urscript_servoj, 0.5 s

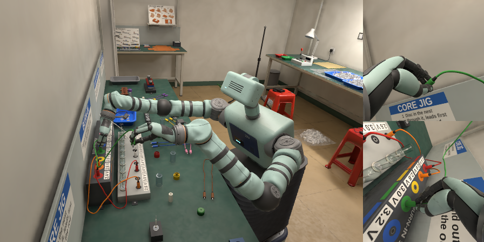R joints 102 50 -38 46 110 -86 -34, 791 -245 154, 36 -13 -92, 42 91 4, 0, tips 12 34 104, 20 46 106, 5 38 104. L joints 97 49 -30 90 40 -63 82, 760 112 361, 76 -41 -51, -61 -16 -78, 6, tips 12 -30 105, 20 -49 106, 6 -50 105. Torso joints 71. Base. Camera 981 716 747, -48 -76 -45, -86 51 5
servoj([1.7843, 0.8770, -0.6605, 0.8057, 1.9114, -1.4924, -0.5864]) # right
rq_move(255) # right
set_thumb([0.012, 0.034, 0.104]) # right
set_index([0.020, 0.046, 0.106]) # right
set_middle([0.005, 0.038, 0.104]) # right
servoj([1.7012, 0.8580, -0.5206, 1.5794, 0.6958, -1.0963, 1.4370]) # left
rq_move(235) # left
set_thumb([0.012, -0.030, 0.105]) # left
set_index([0.020, -0.049, 0.106]) # left
set_middle([0.006, -0.050, 0.105]) # left
set_torso([0.071])
set_base([0.000, 0.000, 0.0000])

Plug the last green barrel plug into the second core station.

servoj([1.7522, 0.8857, -0.6601, 0.8315, 1.9003, -1.4771, -0.5904]) # right
set_thumb([0.014, 0.045, 0.101]) # right
set_index([0.018, 0.039, 0.104]) # right
set_middle([0.004, 0.037, 0.103]) # right
servoj([1.7101, 0.8533, -0.5235, 1.5680, 0.6971, -1.0943, 1.4319]) # left
rq_move(255) # left
set_thumb([0.015, -0.047, 0.098]) # left
set_index([0.018, -0.039, 0.102]) # left
set_middle([0.005, -0.044, 0.102]) # left
set_torso([0.070])
set_base([0.000, 0.000, 0.0001])
